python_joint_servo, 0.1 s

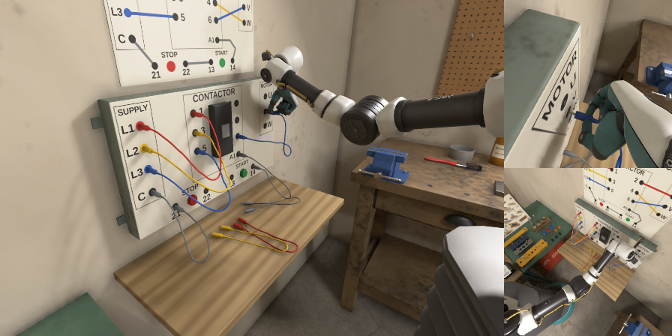R joints 59 40 52 -2 -93 96, 525 -674 319, 49 2 -87, -43 -87 -26, 1, tips 18 35 106, 19 57 108, 7 45 62, -10 42 56, -22 42 51. Torso joints 448. Base. Camera 353 302 549, 23 -88 -41, -97 -24 -2
arm.servo_j([1.028, 0.695, 0.908, -0.038, -1.623, 1.678])
arm.gripper.move(0.001)
arm.move_thumb(0.018, 0.035, 0.106)
arm.move_index(0.019, 0.057, 0.108)
arm.move_middle(0.007, 0.045, 0.062)
arm.move_ring(-0.010, 0.042, 0.056)
arm.move_little(-0.022, 0.042, 0.051)
torso.move(0.448)
base.move(0.000, 0.000, 0.000)

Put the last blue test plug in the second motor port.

arm.servo_j([1.045, 0.690, 0.888, -0.049, -1.615, 1.673])
arm.gripper.move(0.000)
arm.move_thumb(0.019, 0.050, 0.097)
arm.move_index(0.022, 0.042, 0.099)
arm.move_middle(0.007, 0.044, 0.063)
arm.move_ring(-0.010, 0.043, 0.056)
base.move(0.000, 0.000, 0.001)
